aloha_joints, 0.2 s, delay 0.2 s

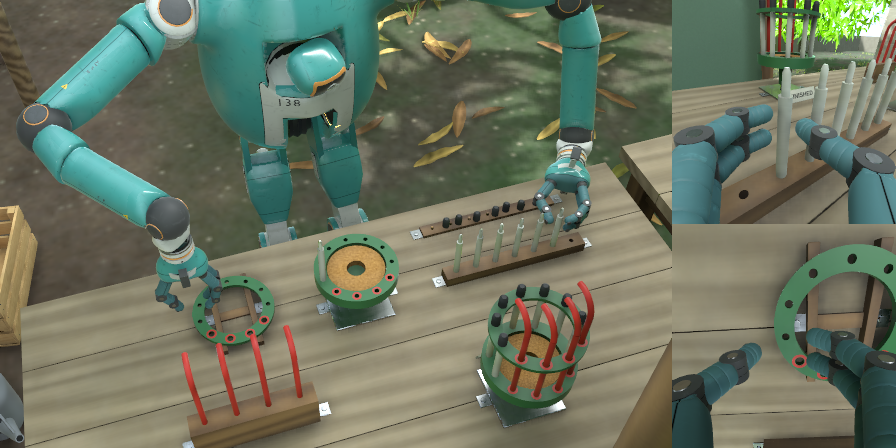R joints 61 71 -55 101 80 -82 -48, 464 -323 78, 1 0 -100, 0 100 0, 37, tips 0 -28 146, 12 27 147, -12 27 147. L joints 67 80 -121 83 77 68 101, 500 408 90, 82 -57 -7, -57 -82 0, 19, tips 0 18 146, 12 -17 146, -12 -18 146. Torso joints 467. Base. Camera 1363 -259 1273, -63 16 -76, 28 96 -4
[1.175, 1.388, -2.120, 1.443, 1.351, 1.183, 1.758, 0.15, 0.000, 0.018, 0.146, 0.012, -0.017, 0.146, -0.012, -0.018, 0.146, 1.064, 1.236, -0.967, 1.756, 1.392, -1.431, -0.833, 0.29, 0.000, -0.028, 0.146, 0.012, 0.027, 0.147, -0.012, 0.027, 0.147, 0.467, 0.000, 0.000, 0.000]

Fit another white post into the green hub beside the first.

[1.180, 1.379, -2.112, 1.440, 1.357, 1.169, 1.757, 0.04, 0.000, 0.010, 0.146, 0.012, -0.010, 0.147, -0.012, -0.011, 0.146, 1.064, 1.236, -0.967, 1.755, 1.392, -1.431, -0.834, 0.30, 0.000, -0.028, 0.146, 0.012, 0.027, 0.147, -0.012, 0.027, 0.147, 0.467, 0.000, 0.000, 0.000]
